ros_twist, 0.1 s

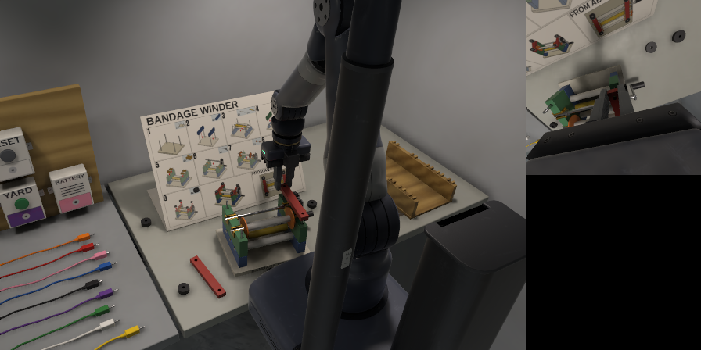R 396 -44 136, 0 0 -100, -11 -99 0, 19. Base. Camera -409 462 851, 71 -39 -59, -46 -89 4

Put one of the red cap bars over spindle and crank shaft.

twist: {linear: {x: 0.001, y: 0.001, z: -0.033}, angular: {x: 0.00, y: 0.00, z: 0.00}}
gripper: {position: 0.001}
cmd_vel: {linear: {x: 0.000, y: 0.000}, angular: {z: 0.00}}
